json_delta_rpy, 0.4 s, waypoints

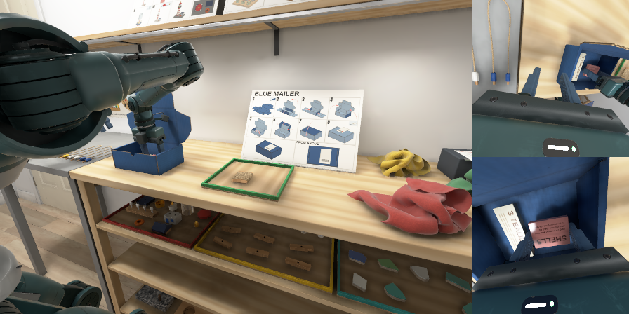R 483 30 38, 13 -1 -99, 1 -100 1, 68. L 491 282 139, 17 -36 -92, -1 -93 37, 40. Base. Camera -132 -590 321, 86 39 -34, 40 -91 -3

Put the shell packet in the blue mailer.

{"right": {"position": {"x": -0.2, "y": 0.3, "z": -20.5}, "rotation": {"roll": 0.1, "pitch": -0.1, "yaw": 0.0}, "grip": 0.72}, "left": {"position": {"x": 0.1, "y": 0.0, "z": 0.3}}}
